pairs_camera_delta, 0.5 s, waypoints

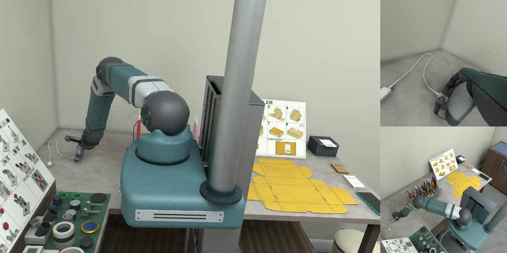R -514 148 1437, -45 83 31, -17 -43 89, 2, tips 18 33 106, 18 58 107, 7 44 68. Base. Camera 707, 10 -93 -37

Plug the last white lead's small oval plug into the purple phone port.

position x=+5 y=+2 z=+3 rotation rx=+1.4 ry=-1.8 rz=-5.1 grip=-2 thumb thumb_x=+0 thumb_y=+5 thumb_z=-2 index index_x=+1 index_y=-6 index_z=-2 middle middle_x=+0 middle_y=+1 middle_z=-5 | base forward=+0 left=+0 turn_left=+0.0
